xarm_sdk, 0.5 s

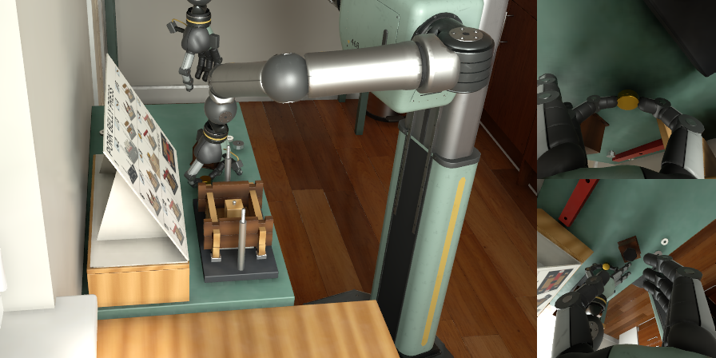R 421 -311 235, 1 0 -100, -83 -56 -1, 49, tips 0 -34 145, 23 33 147, 0 32 147, -23 32 147. L 445 -188 13, 7 -19 -98, 94 34 1, 26, tips 0 24 129, 23 -96 135, 0 -19 130, -23 -89 140. Base. Camera 1033 1304 1078, -38 -74 -55, -91 42 6
right.set_servo_cartesian([421.3, -311.4, 235.0, -179.6, 0.0, -56.1])
right.set_gripper_position(328)
right.move_thumb(0.0, -34.3, 145.1)
right.move_index(23.0, 32.5, 147.1)
right.move_middle(0.0, 32.1, 146.8)
right.move_ring(-23.0, 32.2, 146.6)
left.set_servo_cartesian([444.9, -187.6, 12.9, 179.6, 11.6, 109.9])
left.set_gripper_position(172)
left.move_thumb(0.0, 24.2, 128.9)
left.move_index(23.0, -95.7, 135.1)
left.move_middle(0.0, -19.0, 130.1)
left.move_ring(-23.0, -88.8, 140.0)
base.move(0.0, 0.0, 0.0)

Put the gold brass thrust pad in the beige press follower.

right.set_servo_cartesian([477.7, -339.3, 178.8, -179.9, 0.3, -68.1])
right.set_gripper_position(278)
right.move_thumb(0.0, -30.4, 145.1)
right.move_index(23.0, 27.5, 146.9)
right.move_middle(0.0, 29.2, 146.9)
right.move_ring(-23.0, 29.0, 146.6)
left.set_servo_cartesian([444.7, -188.6, 86.6, 179.4, 11.7, 109.9])
left.set_gripper_position(75)
left.move_thumb(0.0, 22.2, 127.9)
left.move_index(23.0, -92.7, 137.1)
left.move_middle(0.0, -16.0, 129.1)
left.move_ring(-23.0, -94.7, 135.9)
